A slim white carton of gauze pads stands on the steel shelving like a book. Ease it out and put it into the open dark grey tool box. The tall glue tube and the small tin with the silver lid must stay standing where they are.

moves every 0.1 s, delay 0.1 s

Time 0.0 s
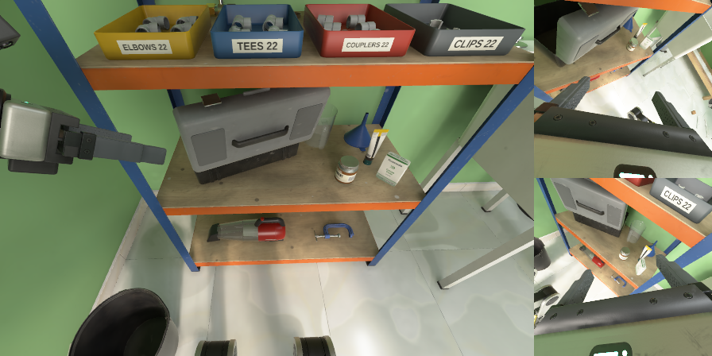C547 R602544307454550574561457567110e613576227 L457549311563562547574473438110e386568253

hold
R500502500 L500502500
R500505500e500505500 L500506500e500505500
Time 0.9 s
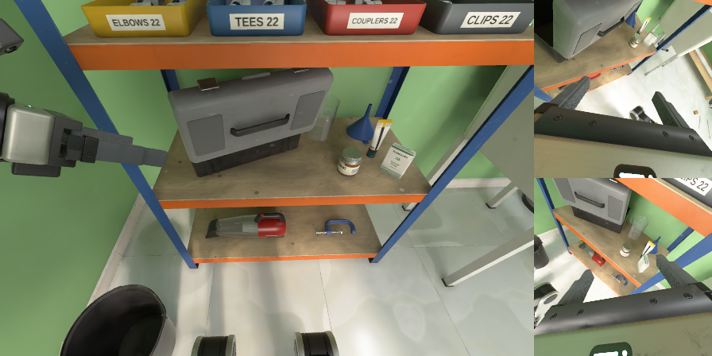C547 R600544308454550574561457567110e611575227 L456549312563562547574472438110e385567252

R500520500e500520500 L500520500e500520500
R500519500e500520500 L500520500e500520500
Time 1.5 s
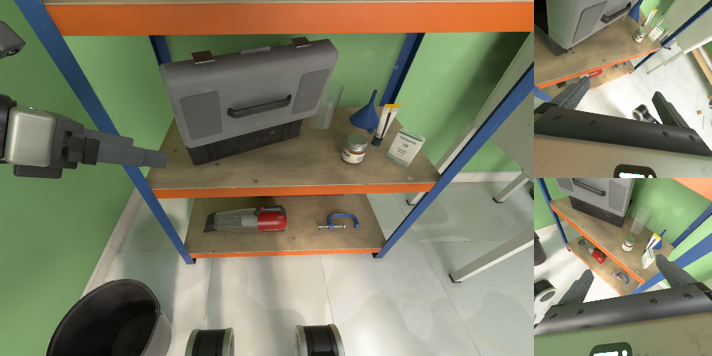C547 R600549307455550574562457566110e610580227 L456554312563562547573472438110e385572253

R500520500e500520500 L500520500e500519500
R500520500e500520500 L500520500e500520500
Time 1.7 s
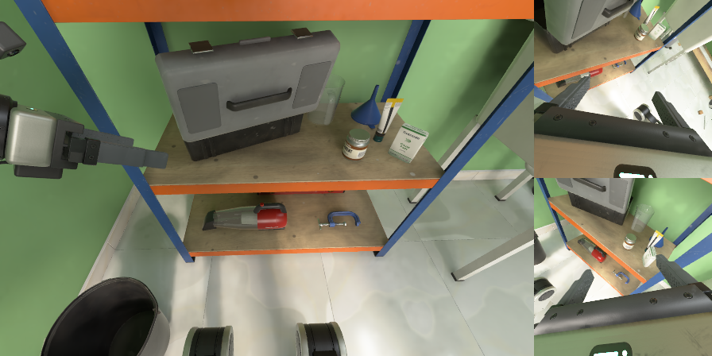C546 R599548310454550574561457567110e610579229 L454553313562562547574473439110e384571253

R500520500e500520500 L500520500e500520500
R500519500e500520500 L500520500e500520500
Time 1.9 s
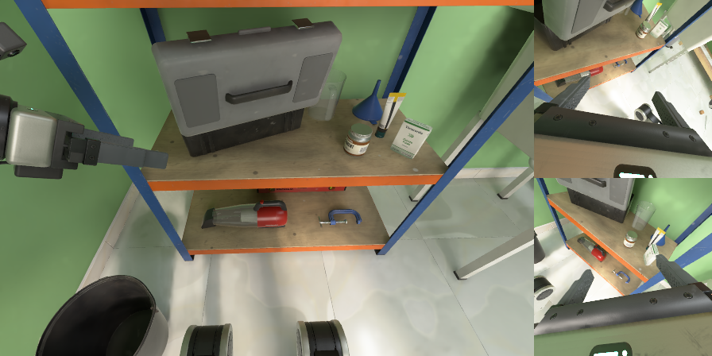C547 R604551307454550574561457566110e614582226 L459556311563562547573473438110e388574251

R500519500e501519501 L500519500e500519501
R500519500e501519500 L500519500e500519501
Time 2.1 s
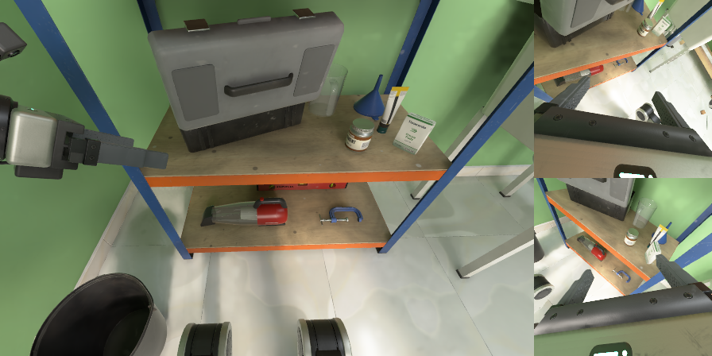C547 R605548312454550574561457567110e616578231 L461553316563562547574473438110e390570256

R500519500e501519500 L500519500e500519500
R500520500e500520500 L500520500e500520500
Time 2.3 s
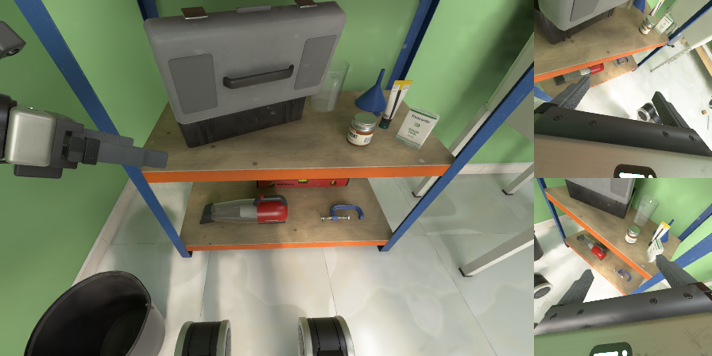C547 R600549307454550574561457567110e611580226 L456554311563562547574473438110e385573251

R500519500e501520501 L500519500e500519501
R500515500e503517502 L500515500e499517504
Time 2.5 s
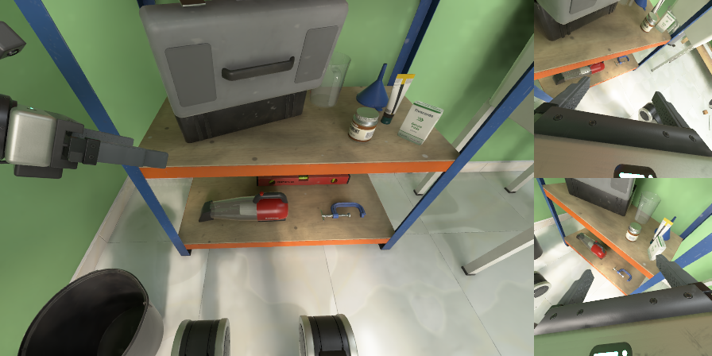C547 R601549306455550574562457566110e611579226 L457554311563562547573473438110e385571252

R500510500e504512502 L500510500e499512505
hold
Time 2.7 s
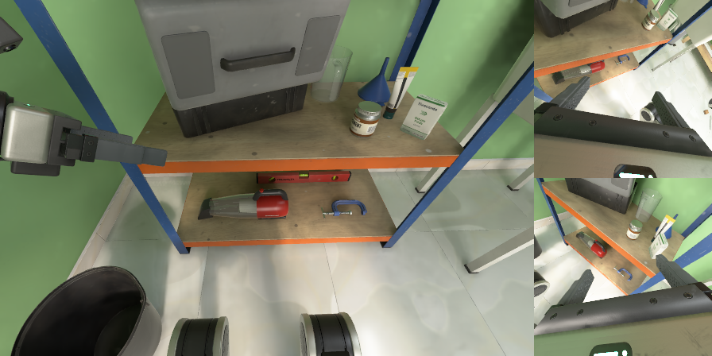C546 R603546310453550573560457567110e615577230 L458551312562562548574472439110e388569253

R500501500
hold
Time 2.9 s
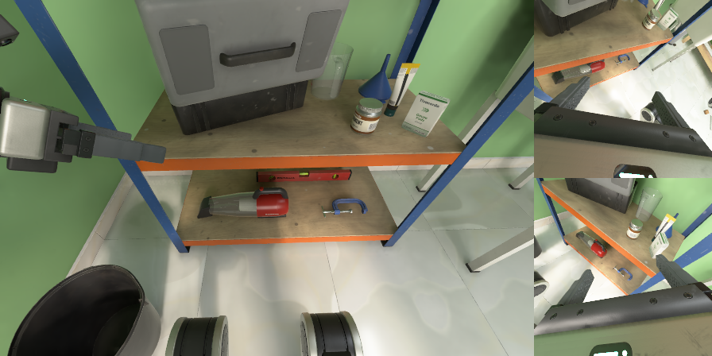C546 R603544310453550573560457567110e616576230 L458549312562562548574473439110e388568253

hold
hold
